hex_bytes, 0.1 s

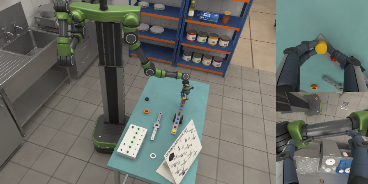R -467 792 1486, 0 100 0, -9 0 -100, 126, tips 0 -75 146, 12 74 147, -12 74 147. L 500 1501 1555, 0 100 2, 33 2 -94, 20, tips 0 19 144, 12 -19 146, -12 -18 146. Base. Camera 2451, 2 68 74, 100 -3 0

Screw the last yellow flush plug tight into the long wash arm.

8008008008008008000008008008008008008008008008007F97F78028007F7A8CF52800800800800800800800800800800800800
